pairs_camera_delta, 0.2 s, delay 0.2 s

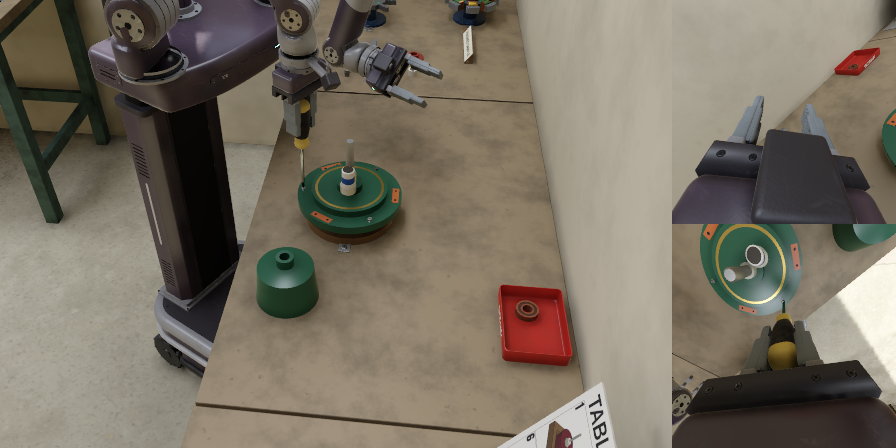R -66 -188 1284, -1 74 68, -64 52 -57, 30. L 186 -276 1389, 79 46 -41, -50 87 2, 56. Base. Camera 944, -1 -74 -67

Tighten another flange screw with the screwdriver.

R: position x=+0 y=+4 z=+4 rotation rx=+0.1 ry=-8.3 rz=-7.8 grip=-10 | L: position x=+0 y=+0 z=+0 | base forward=+0 left=+0 turn_left=+0.0
